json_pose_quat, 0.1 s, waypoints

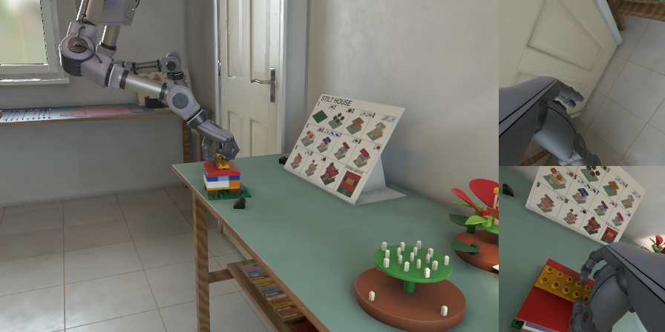R 383 -517 95, 3 4 -100, 100 -7 3, 15, tips 15 25 108, 23 66 110, 5 45 63, -12 42 56, -28 41 50. L 218 358 152, -47 26 -85, -88 -3 48, 96, tips 15 12 123, 26 -105 124, 5 -106 125, -16 -106 122, -39 -101 104. Base. Camera 314 -1789 428, 12 96 -26, 99 -12 0
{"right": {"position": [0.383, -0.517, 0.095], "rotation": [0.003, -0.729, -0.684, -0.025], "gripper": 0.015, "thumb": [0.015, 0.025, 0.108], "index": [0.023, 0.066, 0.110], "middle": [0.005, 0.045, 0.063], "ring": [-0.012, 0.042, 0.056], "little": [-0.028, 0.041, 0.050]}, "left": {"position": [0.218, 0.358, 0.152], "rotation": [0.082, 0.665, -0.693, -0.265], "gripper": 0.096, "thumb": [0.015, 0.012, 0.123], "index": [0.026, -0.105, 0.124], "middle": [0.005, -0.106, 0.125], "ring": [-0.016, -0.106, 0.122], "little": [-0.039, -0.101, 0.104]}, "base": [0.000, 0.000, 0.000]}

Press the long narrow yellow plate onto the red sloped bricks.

{"right": {"position": [0.385, -0.518, 0.092], "rotation": [0.005, -0.728, -0.685, -0.020], "gripper": 0.001, "thumb": [0.017, 0.034, 0.106], "index": [0.022, 0.057, 0.106]}, "left": {"position": [0.219, 0.358, 0.152], "rotation": [0.083, 0.665, -0.693, -0.264], "little": [-0.040, -0.102, 0.103]}}
